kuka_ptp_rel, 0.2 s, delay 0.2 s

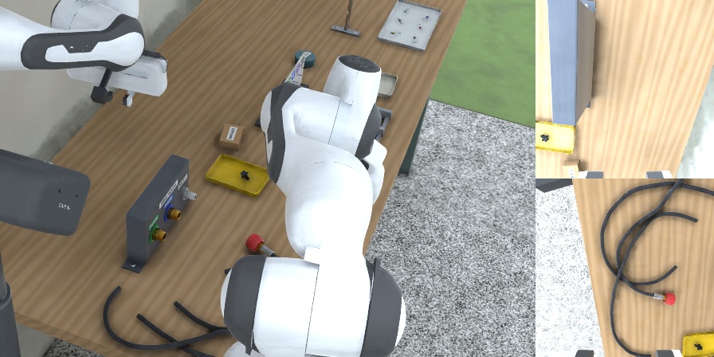R joints -1 -35 3 140 7 77 15, 420 -325 329, -4 10 -99, 27 96 8, 40. L joints 16 9 8 98 -1 73 22, 621 118 309, 0 0 -100, 4 100 0, 28. Camera -731 -356 1320, 76 8 -64, 19 -98 9

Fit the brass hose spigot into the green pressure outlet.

R: PTP_REL {A1 -0.81, A2 3.64, A3 0.67, A4 1.87, A5 5.22, A6 -5.48, A7 7.69}
L: PTP_REL {A1 1.32, A2 -4.83, A3 1.41, A4 8.19, A5 0.87, A6 -3.53, A7 1.07}
